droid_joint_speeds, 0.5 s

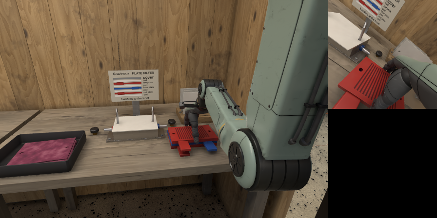R joints 68 -3 104 4 -63 -6, 287 -431 865, 0 0 -100, 46 -89 0, 115, tips 19 -13 147, 27 121 150, 5 122 150, -16 122 145. Torso joints 763. Base. Camera 158 280 1261, 32 -87 -37, -94 -35 0

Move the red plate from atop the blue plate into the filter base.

[-0.11, 0.05, 0.34, -0.08, -0.38, 0.13, 0.12, 0.000, 0.000, 0.000, 0.000, 0.000, 0.000, 0.000, 0.000, 0.000, 0.000, 0.000, 0.000, 0.000, 0.000, 0.000, 0.000]
